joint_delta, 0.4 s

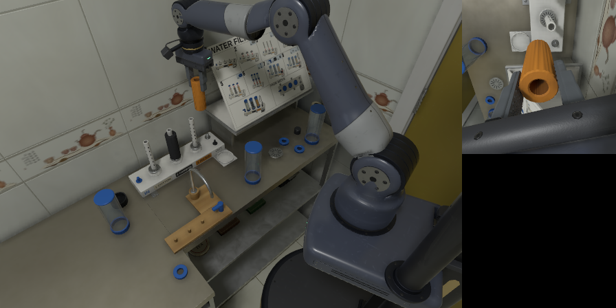R joints 13 49 47 0 84 85, 632 -133 1102, 0 0 -100, 99 -14 0, 39. Torso joints 571. Base. Camera 141 544 1614, 35 -62 -71, -89 -46 -3

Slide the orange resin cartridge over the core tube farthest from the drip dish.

R478568425501503522492 B500500500
